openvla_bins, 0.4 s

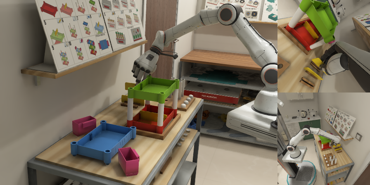R 13 -41 1802, -35 84 42, -38 28 -88, 0, tips 22 57 176, 34 78 178, 9 78 178, -14 57 86, -30 57 77. Base. Camera 667, 3 -95 -31

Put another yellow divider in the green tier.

164 75 95 125 126 129 0 128 128 128 128 128 128 128 128 128 128 129 124 127 129 125 128 128 128
